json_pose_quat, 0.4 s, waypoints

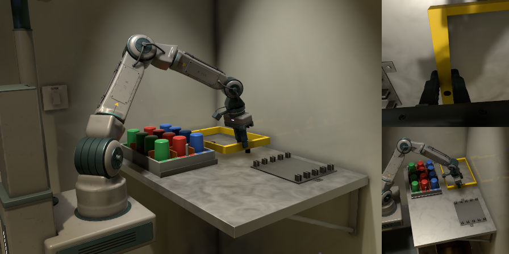R 629 22 49, 22 -2 -98, -1 100 -2, 17. Base. Camera -288 -1002 413, 54 81 -21, 83 -56 -3
{"arm": {"position": [0.629, 0.022, 0.049], "rotation": [0.110, -0.007, 0.994, -0.008], "gripper": 0.017}, "base": [0.000, 0.000, 0.000]}

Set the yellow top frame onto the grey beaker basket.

{"arm": {"position": [0.599, 0.022, 0.131], "rotation": [0.111, -0.005, 0.994, -0.001], "gripper": 0.000}}
